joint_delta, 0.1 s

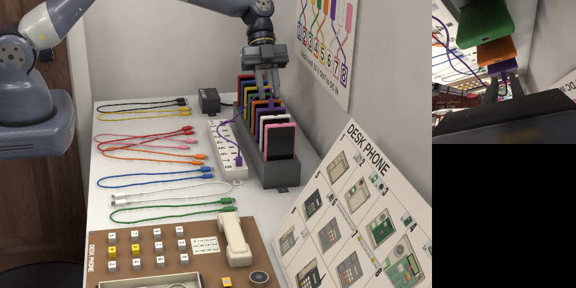R joints 0 59 51 -42 74 -76, 665 -146 981, 0 -65 -76, 100 0 1, 26. Torso joints 532. Base. Camera 312 -1496 1535, 14 88 -44, 99 -17 -1

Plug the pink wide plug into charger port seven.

R477460534514508507502 B500500500
